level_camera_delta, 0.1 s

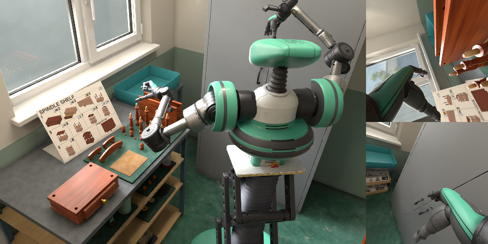R 473 541 1588, 0 100 0, -11 0 99, 96, tips 15 -12 123, 21 106 124, 4 106 125, -13 107 122, -28 104 102. L -206 853 1496, -91 38 19, -18 7 -98, 96, tips 15 13 123, 24 -105 125, 6 -106 125, -10 -40 66, -21 -39 60. Base. Camera 1112, 2 57 82, 100 -3 0

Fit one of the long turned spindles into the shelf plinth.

R501500500 L500500500500500500500t500500500i500499499m500500501r500500499l499500499 B494504473
